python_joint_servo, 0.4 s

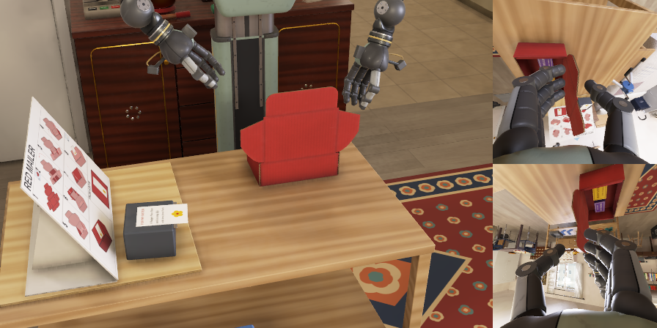R joints 92 58 -80 89 -65 29 -40, 626 -218 308, 21 67 -71, -98 20 -10, 30, tips 0 -25 145, 23 23 147, 0 23 147, -23 23 147. L joints 106 44 -110 97 -53 11 -29, 629 157 210, 25 -36 -90, 97 11 22, 30, tips 0 25 145, 23 -23 147, 0 -23 147, -23 -23 147. Torso joints 729. Base. Camera 2075 -401 934, -85 15 -51, 19 98 -2
right.servo_j([1.606, 1.008, -1.398, 1.550, -1.128, 0.498, -0.695])
right.gripper.move(0.030)
right.move_thumb(0.000, -0.025, 0.145)
right.move_index(0.023, 0.023, 0.147)
right.move_middle(0.000, 0.023, 0.147)
right.move_ring(-0.023, 0.023, 0.147)
left.servo_j([1.855, 0.764, -1.926, 1.690, -0.927, 0.192, -0.512])
left.gripper.move(0.030)
left.move_thumb(0.000, 0.025, 0.145)
left.move_index(0.023, -0.023, 0.147)
left.move_middle(0.000, -0.023, 0.147)
left.move_ring(-0.023, -0.023, 0.147)
torso.move(0.729)
base.move(0.000, 0.000, 0.000)

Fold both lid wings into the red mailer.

right.servo_j([1.802, 0.887, -1.587, 1.525, -1.164, 0.470, -0.710])
left.servo_j([1.852, 0.764, -1.927, 1.690, -0.924, 0.190, -0.513])
left.gripper.move(0.031)
left.move_middle(0.000, -0.023, 0.146)
left.move_ring(-0.023, -0.023, 0.146)
torso.move(0.731)
